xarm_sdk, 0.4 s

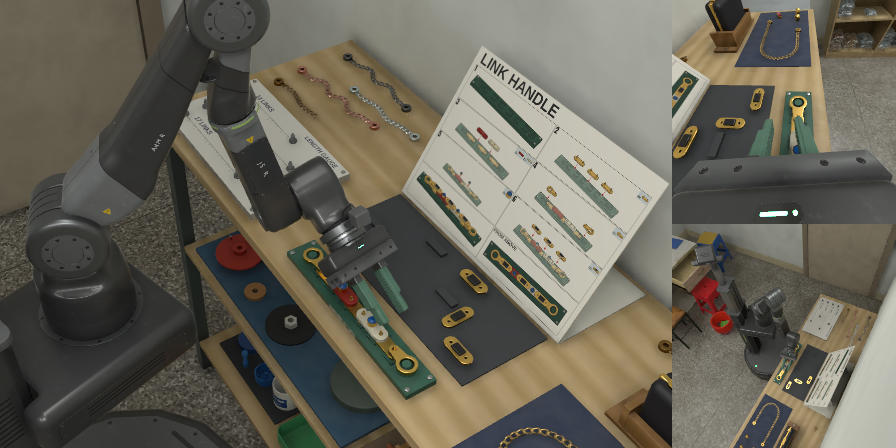R 338 -390 913, -11 -81 -58, -99 13 0, 29. Base. Camera -397 -936 1972, 54 48 -69, 67 -74 0
arm.set_servo_cartesian([338.1, -390.0, 913.4, 180.0, -54.6, -97.6])
arm.set_gripper_position(223)
base.move(0.0, 0.0, 0.0)

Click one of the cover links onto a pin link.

arm.set_servo_cartesian([369.0, -459.8, 914.2, 180.3, -54.8, -103.0])
arm.set_gripper_position(237)
base.move(0.0, -0.1, 0.0)
